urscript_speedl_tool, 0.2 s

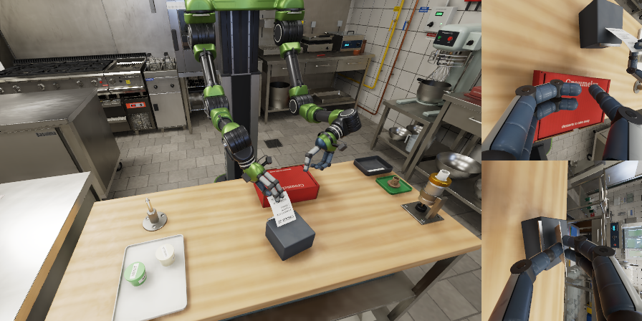R 115 534 532, 66 48 -58, 22 -86 -46, 0, tips 0 -5 145, 12 8 146, -12 9 146. L 286 537 675, -32 84 -44, -87 -45 -22, 18, tips 0 50 146, 12 15 124, -12 15 124. Base. Camera 672, -1 58 81, 100 1 0

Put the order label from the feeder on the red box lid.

speedl(in_tool([0.131, 0.018, -0.106, -0.07, -0.12, 0.07]), a=5) # right
rq_move(255) # right
set_thumb([0.000, 0.000, 0.000]) # right
set_index([0.000, 0.000, 0.000]) # right
set_middle([0.000, 0.000, 0.000]) # right
speedl(in_tool([0.002, -0.001, 0.000, 0.00, 0.00, 0.00]), a=5) # left
rq_move(218) # left
set_thumb([0.000, 0.000, 0.000]) # left
set_index([0.000, 0.000, 0.000]) # left
set_middle([0.000, 0.000, 0.000]) # left
set_base([0.000, 0.000, 0.00])
